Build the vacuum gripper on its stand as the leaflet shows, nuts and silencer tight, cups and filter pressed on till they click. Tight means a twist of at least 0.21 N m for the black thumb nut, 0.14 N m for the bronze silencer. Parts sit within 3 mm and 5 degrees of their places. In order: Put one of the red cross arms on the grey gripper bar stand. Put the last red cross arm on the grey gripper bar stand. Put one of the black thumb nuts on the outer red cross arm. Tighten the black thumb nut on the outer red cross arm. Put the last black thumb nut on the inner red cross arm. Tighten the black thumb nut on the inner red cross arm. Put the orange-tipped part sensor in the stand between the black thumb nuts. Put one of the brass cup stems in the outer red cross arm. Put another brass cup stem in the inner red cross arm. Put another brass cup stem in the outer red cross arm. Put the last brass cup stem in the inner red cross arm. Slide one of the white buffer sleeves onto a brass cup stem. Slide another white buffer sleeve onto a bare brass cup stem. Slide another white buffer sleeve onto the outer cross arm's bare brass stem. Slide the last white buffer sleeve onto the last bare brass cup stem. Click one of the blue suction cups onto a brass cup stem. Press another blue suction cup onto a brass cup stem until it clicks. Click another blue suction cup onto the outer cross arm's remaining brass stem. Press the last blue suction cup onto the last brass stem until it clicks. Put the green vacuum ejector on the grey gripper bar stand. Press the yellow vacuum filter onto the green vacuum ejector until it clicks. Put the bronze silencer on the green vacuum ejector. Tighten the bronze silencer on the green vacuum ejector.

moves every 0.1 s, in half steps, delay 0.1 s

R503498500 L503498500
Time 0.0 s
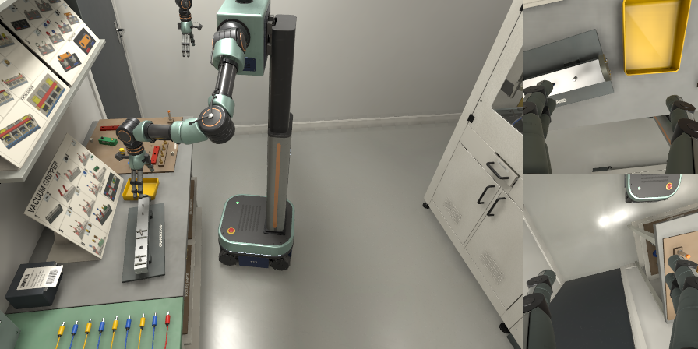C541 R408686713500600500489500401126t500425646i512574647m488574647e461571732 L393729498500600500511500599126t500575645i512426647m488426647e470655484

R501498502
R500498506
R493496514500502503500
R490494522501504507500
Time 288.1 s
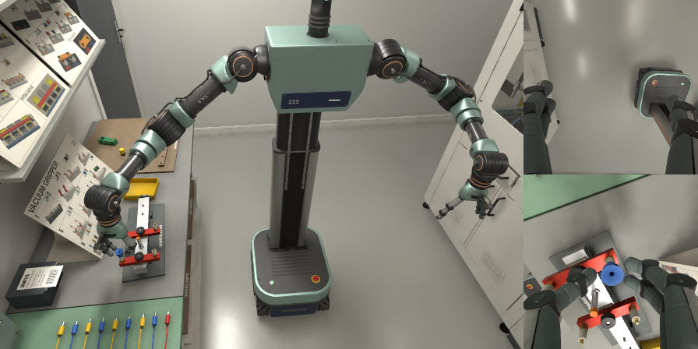C541 R392730418493600500401493514032t500475645i512525647m488524647e426662492 L680729458500600500400500491126t500575645i512426647m488426647e679655536

R530474522502456499500
R539482527502448499500
R539490527502450499500
R527496519502464499500
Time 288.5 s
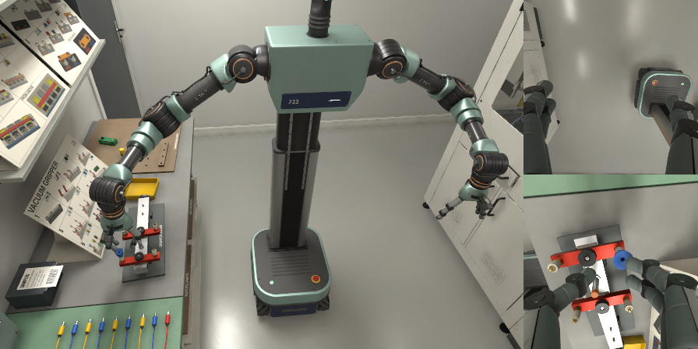C541 R400725423493600499403493479034t500474645i512525647m488525647e420657501 L680729458500600500400500491126t500575645i512426647m488426647e679655536

R512500508
R504500502
R501498502500500500500
R500498503
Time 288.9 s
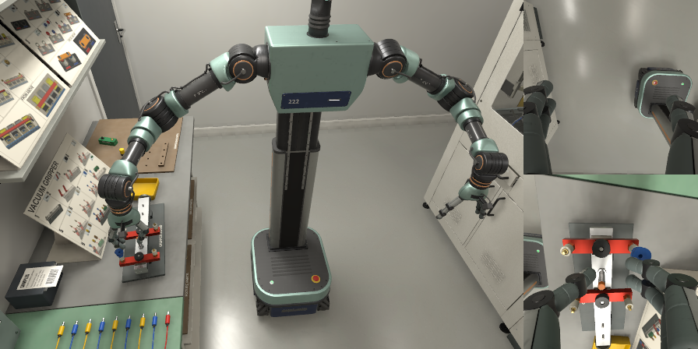C541 R401726423494600499404494472034t500474645i512525647m488525647e420657502 L680729458500600500400500491126t500575645i512426647m488426647e679655536

hold
hold
hold
R497496503
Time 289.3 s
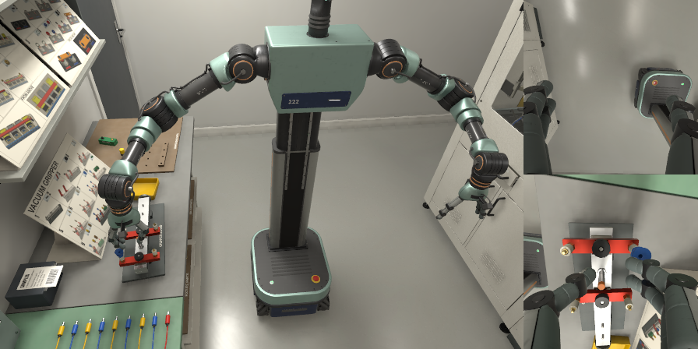C541 R401725424494600499404494472034t500474645i512525647m488525647e420657502 L680729458500600500400500491126t500575645i512426647m488426647e679655536

hold
hold
hold
B499500496
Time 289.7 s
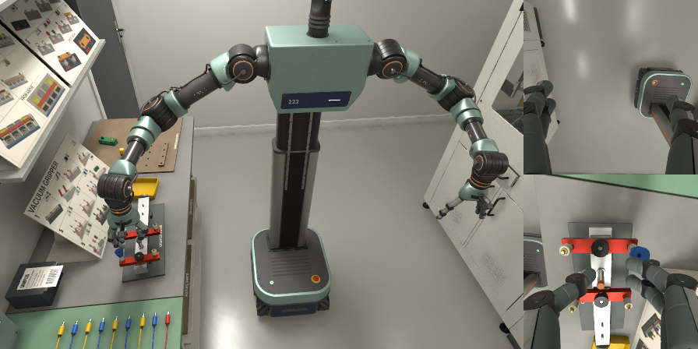C541 R401725424494600499404494472034t500474645i512525647m488525647e419656502 L680729458500600500400500491126t500575645i512426647m488426647e679655536

B495498487
B490496474
B485495461
B481494450
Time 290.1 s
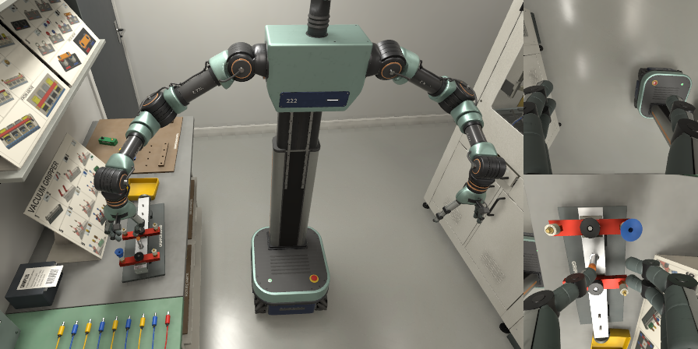C541 R392725437493600499402493479034t500474645i512525647m488525647e415656515 L673729452500600500400500498126t500575645i512426647m488426647e677654530

B477493440
B474492431
B472492426
B471492425
